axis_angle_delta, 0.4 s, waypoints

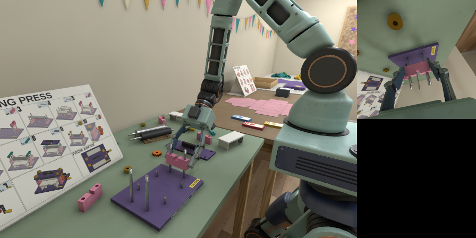R 361 146 870, -1 71 -70, -100 -1 0, 75. Base. Camera 43 638 1203, 53 -79 -33, -83 -56 3

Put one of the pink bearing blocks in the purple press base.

position: 0.0 0.0 -3.2; rotation: -0.53 -0.41 0.74 0.5; gripper: 6.6
base: 0.0 0.0 0.0
